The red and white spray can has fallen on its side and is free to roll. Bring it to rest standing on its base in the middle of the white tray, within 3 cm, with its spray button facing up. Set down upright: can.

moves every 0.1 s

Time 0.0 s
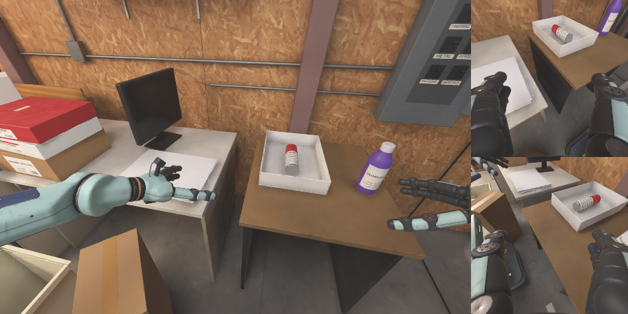C536 R611598336437555555568504573152t500408677i515590678m485590678e598529236 L464609366557551564576496436152t500592677i515409678m485409678e376555249

hold
R497502507498502500500t500504500i500497500m500497500
R493505518496504499500t500507500i500493500m500493500
R489507531494506498500t500510500i500490500m500490500
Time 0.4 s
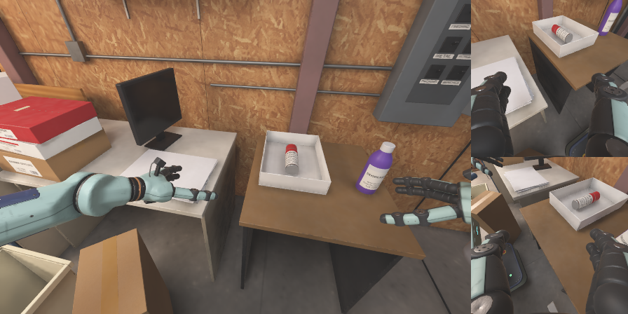C536 R609600341440558555571507571148t500414677i515585679m485585679e598530237 L464609366557551564576496436152t500592677i515409678m485409678e376555249

R485508541492508497500t500510500i500490500m500490500
R482508547491510496500t500509500i500490500m500490500
R480508550491512496500t500507500i500490500m500490500
R480507551491512496500t500506499i500490499m500490499
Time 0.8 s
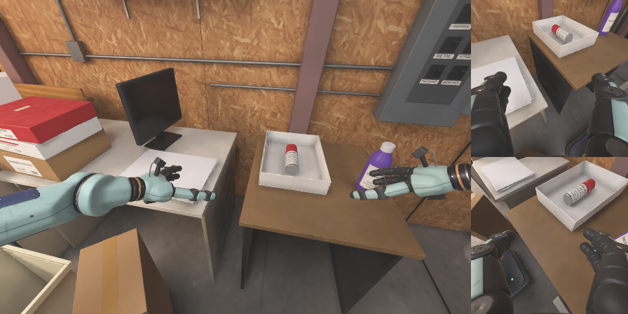C536 R602604360450568554580512559124t500425677i515572679m485572679e601531244 L464609366557551565577496436152t500592677i515409678m485409678e376555249

R480506552492512496500t500506499i500490499m500490499
R479506552493512496500t500506500i500489500m500489500
R478506551493512496500t500507500i500495500m500495500
R478506551493512496500t500508500i500495500m500495500
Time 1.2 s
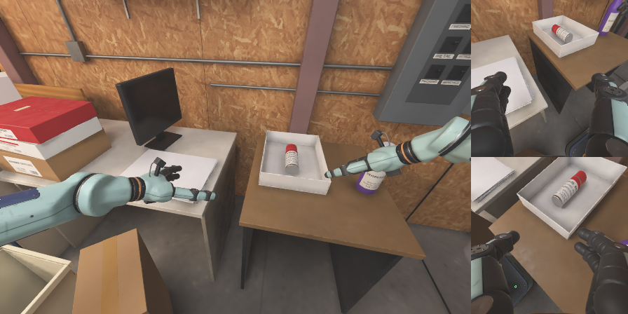C536 R593607382462576552589514544106t500433677i515561678m485561678e603533258 L464609366557551565577496436152t500592677i515409678m485409678e376555249

R479506552494512496500t500509500
R479506552495513496500t500502500i500494500m500494500
R479507551495513496500t500497500i500499500m500499500
R479508551495513496500t500499500
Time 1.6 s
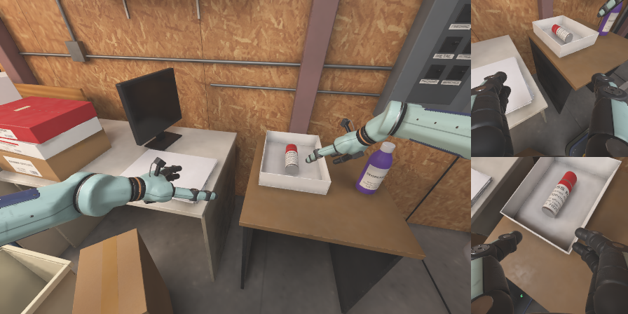C536 R585610403475582551596513526099t500436677i515558678m485558678e598538277 L464609366557551565577496436152t500592677i515409678m485409678e376555249

R479510552495514496500t500502500i500499500m500499500
R479512551496514495500t500504500i500501500m500501500
R480513551496514495500
R482516549497515495500t500502500i500501500m500501500
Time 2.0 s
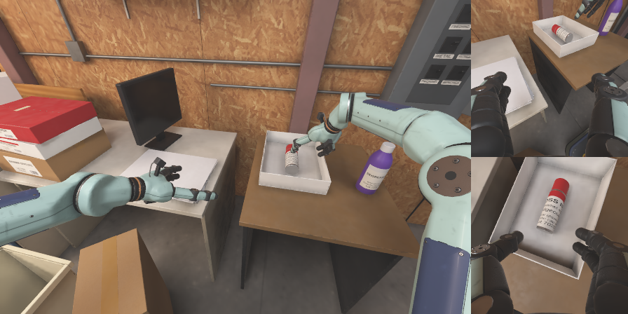C536 R577615424489587548599509506097t500439677i515558678m485558678e585546300 L464609366557551565577496436152t500592677i515409678m485409678e376555249

R483520547498516495500
R485522541499515495500e466535542
R489523534499513495500e472535536
R494522526500511496500
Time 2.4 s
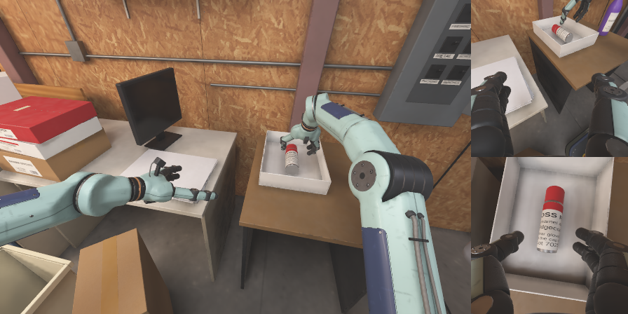C536 R571624440504589545599503486096t500440677i515558678m485558678e571561318 L464609366557551565577496436152t500592677i515409678m485409678e376555249

R496519519501509496500
R498513511501506497500
hold
hold
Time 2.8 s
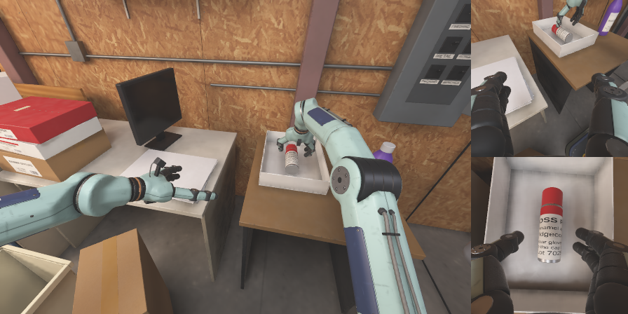C536 R571629444510589545598500479096t500440677i515558678m485558678e566568323 L464609366557551564576496436152t500592677i515409678m485409678e376555249

hold
hold
R502511505t500502500i500498500m500498500
R503522509t500505500i500495500m500495500
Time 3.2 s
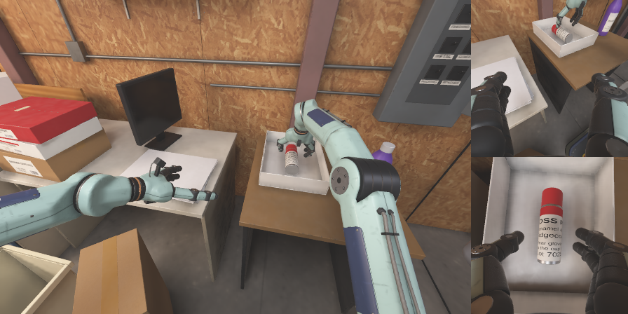C536 R571631445510588546598500479095t500441677i515558678m485558678e566568324 L464609366557551564576496436152t500592677i515409678m485409678e376555249

R504531513t500508500
R504530513t500508500i500495500m500495500
R504528512t500502500i500495500m500495500
R503524510t500502500i500495500m500495500
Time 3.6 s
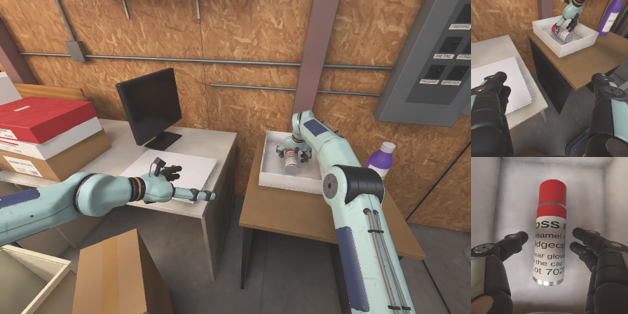C536 R572642450510589545598500479082t500448677i515552678m485552678e566578329 L464609366557551564576496436152t500592677i515409678m485409678e376555249

R502519507t500504500i500495500m500495500
R502514505i500495500m500495500
R501507503t500505500i500495500m500495500
Rt500505500i500495500m500495500
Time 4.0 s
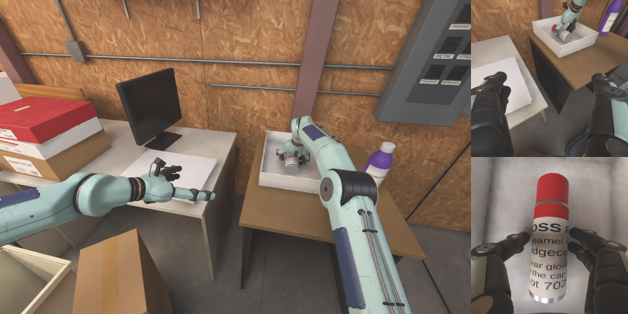C536 R573648452510588546598500479071t500452677i515546678m485546678e566583331 L464609366557551564576496436152t500592677i515409678m485409678e376555249

Rt500505500i500495500m500495500
R500500500t500505500i500495500m500495500
Rt500505500i500495500m500495500
Rt500505500i500495500m500495500
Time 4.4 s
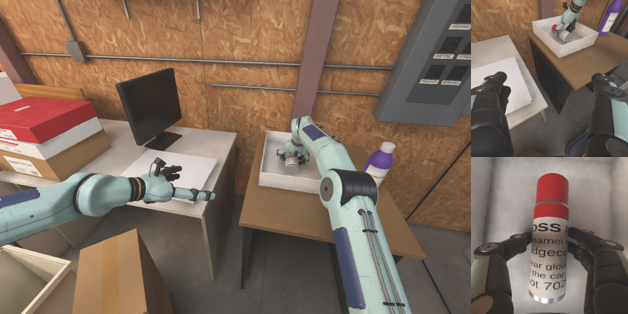C536 R573648452510588546598500479060t500458677i515541678m485540678e566583332 L464609366557551564576496436152t500592677i515409678m485409678e376555249

Rt500505500i500501500m500495500
Rt500501500i500499500m500499500
Rt500509498i500492499m500494499
Rt500518495i500484497m500486497
Rt500525493i500480496m500481496
R500497501502500500500 L504498503499499501500t500496500i500504500m500504500
R500492500504499501500i500480496m500481496 L510496507498498502500t500493500i500507500m500507500
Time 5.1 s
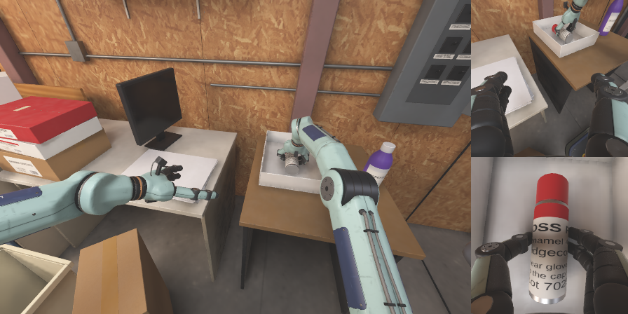C536 R573648452510588547598500479056t500461676i515540678m485538678e566582331 L466609367556552564577496436152t500590677i515412678m485412678e377554250

R500485500508497501500 L519493514496497503500t500490500i500510500m500510500
R500478498512495500500 L527490519494497503500t500490500i500510500m500510500
R498475496514494500500 L535488524493497504500t500491500i500510500m500510500e541466535
R496476494515494501500 L540486527492496504500t500493500i500510500m500510500e545468538
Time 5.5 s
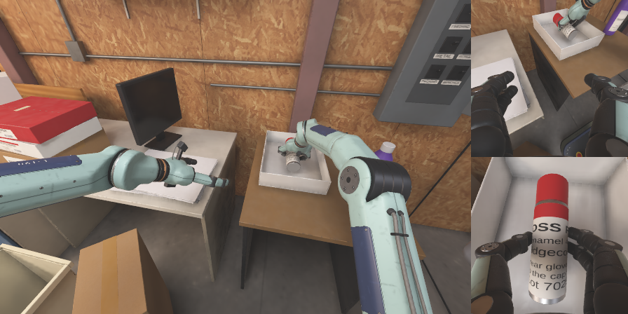C536 R573640452506578562599504486056t500461676i515540678m485538678e570568323 L477605376550561561580494440130t500577677i515425678m485425678e391541260

R496478492516494501500 L541486529492497504500t500494500i500510500m500510500e549471538
R495481490517494500500 L540486530492498503500t500494500i500511500m500511500
R494483489517495500500 L539487530493498503500t500494500i500511500m500511500
R493486489516495500500 L539488529494498503500t500493500i500504500m500504500
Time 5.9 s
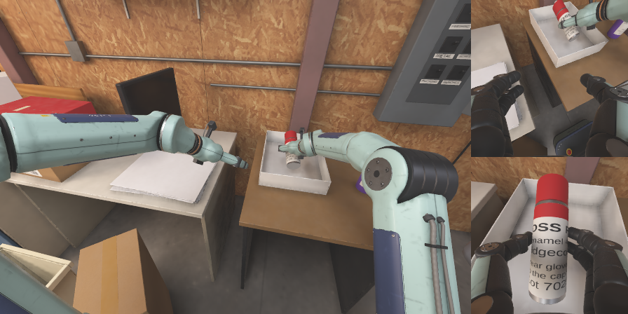C536 R570632448500561579600506495056t500461676i515540678m485538678e573555313 L494599388545570555582491444109t500570677i515438678m485438678e413530276

R493487488516495500500 L539488528494499502500t500492500i500504500m500504500
R492489487516496500500 L539489528494500501500t500492500i500503500m500503500
R491489486516496499500 L539490529494500501500t500499500i500504500m500504500e552497530
R492490486517496499500 L540491530494501501500t500503500i500501500m500501500e549503533
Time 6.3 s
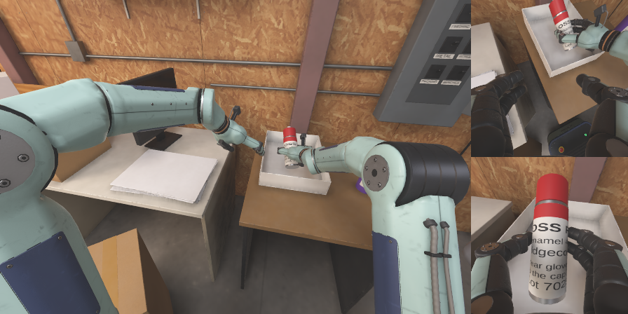C536 R567628443495542591600506503056t500461676i515540678m485538678e567549307 L511595400543577548583488446100t500563677i515441678m485441678e438526287

R493490485518496499500e500496495 L541491530494501500500t500500499i500501500m500501500e546508535
R492491484519497499500e513500498 L542492530494502499500i500501500m500501500e544512536
R492491483519497499500e519503501 L541494530495502499500t500488500i500508500m500508500e542516537
R491493483518496499500 L540496530495502499500t500497500i500500499m500500499e540520538
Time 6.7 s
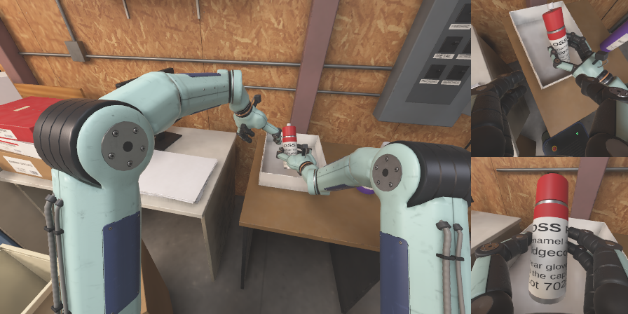C536 R563624436491517598600503509056t500461676i515540678m485538678e570548306 L529593412544581539581483445091t500558677i515445678m485445678e458531303

R491493484518496499500 L540497529495502498500t500499500i500499500m500499500
R491493485518497499500 L536499527496503498500i500496500m500496500
R491494486516497499500 L531501523498503497500
R493495489513497500500 L525502519499502497500
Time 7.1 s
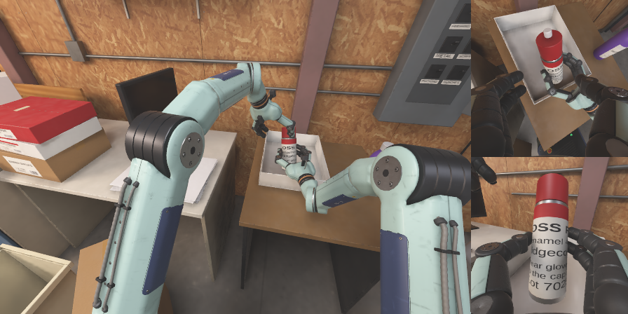C536 R560621430487496599599499513056t500461676i515540678m485538678e574552309 L542593422547582533579478443096t500560677i515442678m485442678e472542318

R494495492511498500500 L519502514499501497500
R496497495507499500500 L512502509
L505501504500501498500
R499497499502499500500
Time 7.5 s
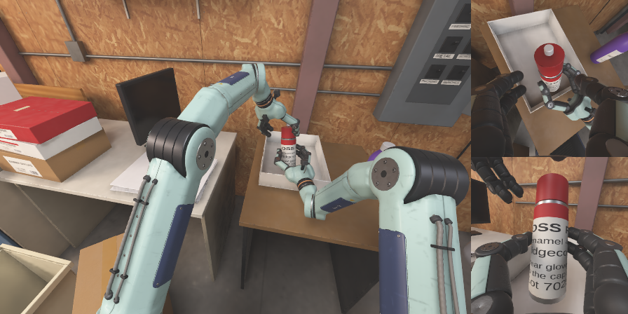C536 R559620428486486598599498514056t500461676i515540678m485538678e576555312 L548594426550581531577475442096t500560677i515442678m485442678e476547324

R499499500
hold
L500501500t500497500i500502500m500502500
L504508503t500494500i500505500m500505500
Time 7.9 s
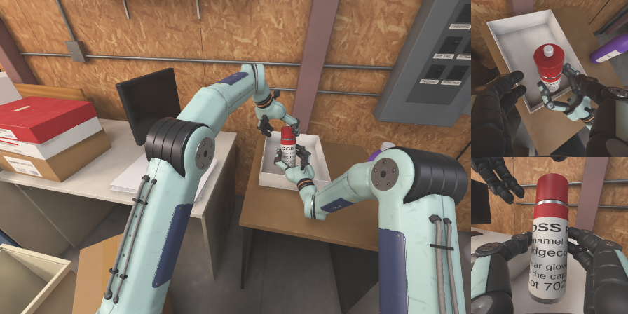C536 R559620428485485598599498515056t500461676i515540678m485538678e576555312 L548594426550581531577474442094t500559677i515442678m485442678e476547324

L510516505
L514523507500499499500i500505500m500505500
L514524507t500497500i500505500m500505500
L512522507501500499500t500496500i500505500m500505500
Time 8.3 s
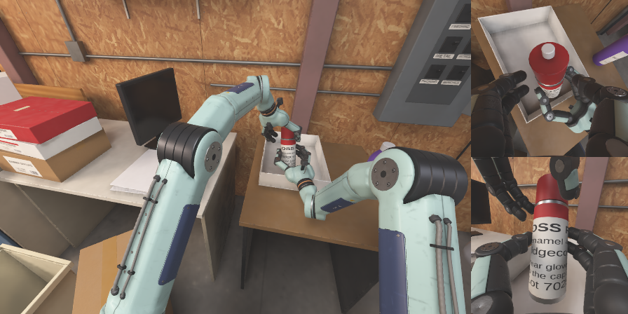C536 R559620428485485598599498515056t500461676i515540678m485538678e576555312 L553603429551580531577474443083t500553677i515449678m485449678e479551327

L511519506t500497500i500502500m500502500
L509514505t500489499i500508499m500508499
L507510503t500498500i500503500m500503500
L504505502t500497500i500505500m500505500
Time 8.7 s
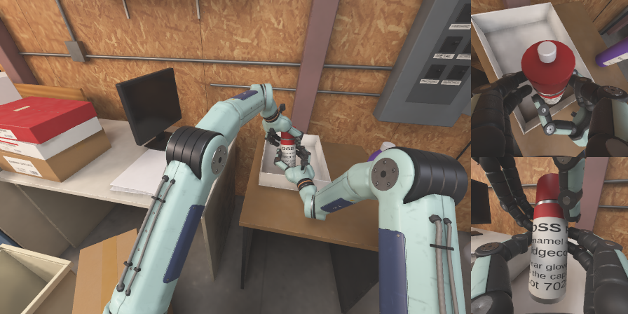C536 R559620428485485598599498515056t500461676i515540678m485538678e576555312 L557609431551580531577474442070t500546676i515454678m485454678e481554329

Lt500496500i500505500m500505500
Lt500495500i500505500m500505500
Lt500495500i500505500m500505500
Lt500500501i500505500m500505500
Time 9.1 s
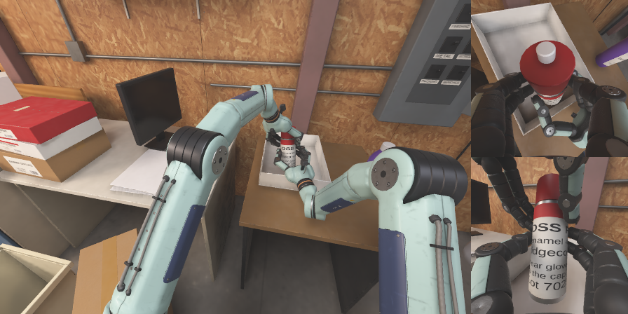C536 R559620428485485598599498515056t500461676i515540678m485538678e576555312 L557609431551580532577474442062t500543676i515459678m485459678e482555330

Lt500501500i500505500m500505500
Li500505500m500500501
Li500505500m500499500
Lt500496500i500502500m500503500
Lt500486498i500508498m500511498
Lt500477495i500515496m500517496
R500500500t500512497i500490498m500491498 Lt500476494i500518496m500518496
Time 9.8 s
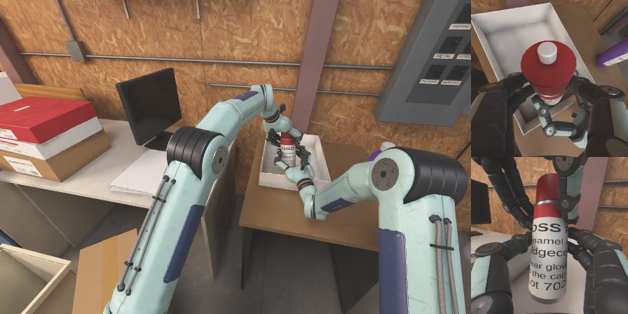C536 R559620428485485598599498515056t500461676i515540678m485538678e576555312 L557609431551580532577474442056t500542676i515464678m485462678e482554330

Rt500501500i500499500m500499500 L500501500t500475493i500519495m500520495
Rt500499500i500501500m500501500
R500500500 Lt500476494
Rt500500499i500501500m500501500
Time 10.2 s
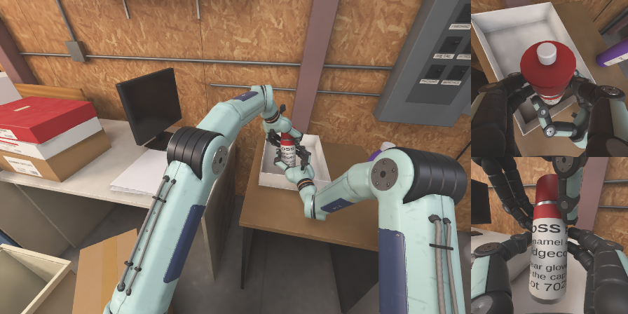C536 R559620428485485598599498515060t500458676i515542678m485540678e576555312 L557610431551580532577474442056t500541676i515464678m485462678e482555330

Rt500499500i500501500m500501500
Rt500495500i500505500m500505500
Rt500491500i500508500m500510500
Rt500489500i500511500m500511500
Rt500489500i500511500m500511500
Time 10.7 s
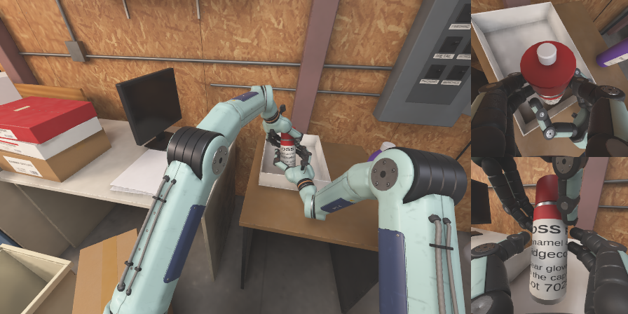C536 R559620428485485598599498515076t500450676i515549678m485548678e576556312 L557610431551580532577474442056t500541676i515464678m485462678e482555330

R501500495t500489500i500511500m500511500 L501497504502500500500
R502500486t500489500i500511500m500511500 L503496512504500501500
R504499477t500492500m500508500e504491490 L508496521508500502500
R505498470499500500500i500504500m500505500 L514497528511500503500
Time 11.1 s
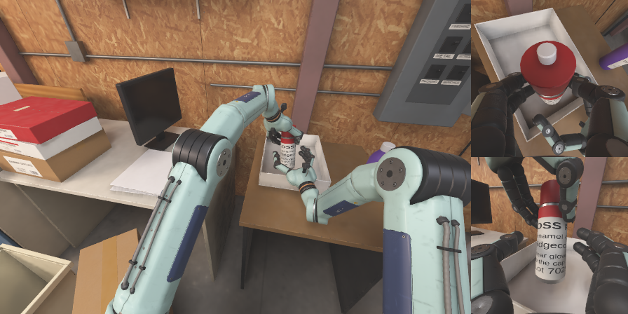C536 R560620422485485598599498515101t500438676i515562678m485561678e577553310 L559609436550579536578479441056t500541676i515464678m485462678e484558332

R504496466498500499500 L520499531513500503500
R505494465 L524502531514500503500
R505492467499500500500 L523508527513500502500
R505492469498500500500 L521514522511500502500
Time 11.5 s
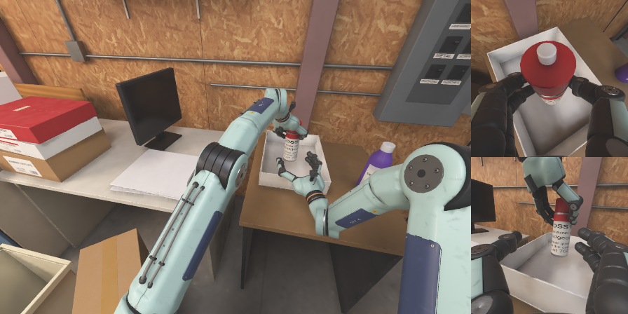C536 R562618408485487598599498514104t500436676i515563678m485563678e581547302 L568611449546574549578493438056t500541676i515464678m485462678e493570337

R504492473e504485480 L515519515508500501500
R503494479 L511521509506500501500
R502495484499499500500 L506520506504500500500
R502497488 L504517503
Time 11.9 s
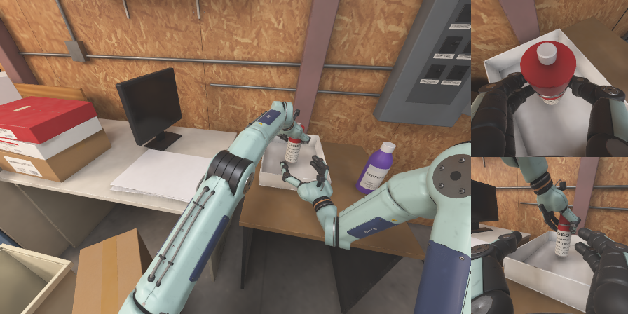C536 R563615399485490598599498515104t500436676i515563678m485563678e583542294 L573620454545570555578500437056t500541676i515464678m485462678e497576338

R501498490 L501514501501500500500
R501499493 L500511500
R501499496 L500507499
hold
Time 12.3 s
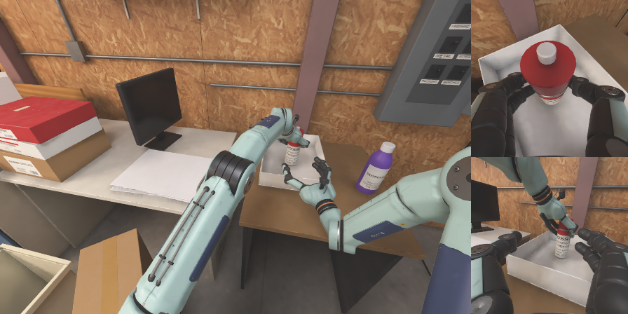C536 R564615396485490598599498515104t500436676i515563678m485563678e584541293 L573624455545569556578500437056t500541676i515464678m485462678e497576338

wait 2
Lt500488498i500510498m500510498
L500503500t500501500i500501500m500501500
Li500499500m500499500
hold
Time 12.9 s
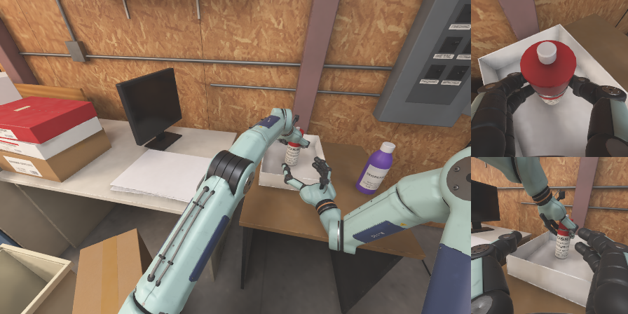C536 R564615396485490598599498515104t500436676i515563678m485563678e584541293 L573625454545569556578500437059t500543676i515462678m485461678e497576338

Lt500500499i500499500m500499500
Lt500501500i500499500m500499500
Lt500505500i500495500m500495500
Lt500509501i500488500m500490500
